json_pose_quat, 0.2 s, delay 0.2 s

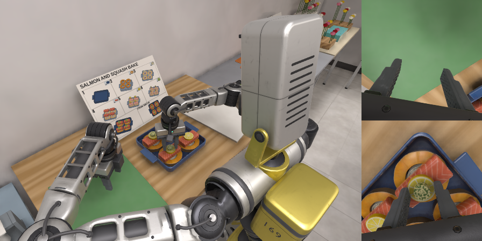R 404 37 75, 0 0 -100, 42 91 0, 38. L 376 300 122, 0 0 -100, 64 -77 0, 62. Base. Camera -89 412 755, 57 -50 -65, -64 -77 3
{"right": {"position": [0.404, 0.037, 0.075], "rotation": [0.001, -0.216, -0.976, -0.001], "gripper": 0.038}, "left": {"position": [0.376, 0.300, 0.122], "rotation": [0.000, -0.940, -0.341, 0.000], "gripper": 0.062}, "base": [0.000, 0.000, 0.000]}

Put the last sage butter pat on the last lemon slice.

{"right": {"position": [0.405, 0.036, 0.089], "rotation": [0.001, -0.217, -0.976, -0.001]}}
